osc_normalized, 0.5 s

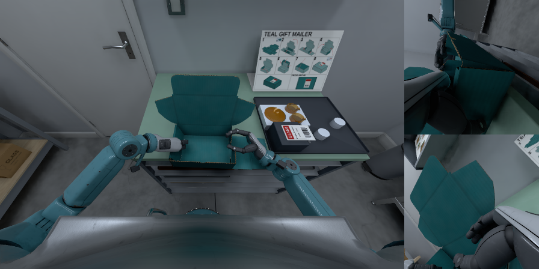R 401 -108 83, 3 100 -6, 99 -2 15, 34, tips 21 26 124, 21 75 125, 6 75 125. L 417 110 35, 57 -4 -82, 2 100 -4, 24, tips 17 -29 124, 21 -68 125, 4 -67 125. Base. Head 0 56. Camera 128 0 541, 56 0 -83, 0 -100 0

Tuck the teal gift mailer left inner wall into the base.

[0.000, 0.000, 0.000, 0.000, 0.000, 0.000, 0.13, 0.000, 0.000, 0.000, 0.000, 0.000, 0.000, 0.000, 0.000, 0.000, 0.008, 0.020, -0.100, 0.013, 0.337, 0.040, 0.78, -0.002, -0.077, -0.022, -0.001, 0.048, -0.013, 0.000, 0.023, -0.009, 0.000, 0.000, 0.000, 0.000, 0.000]
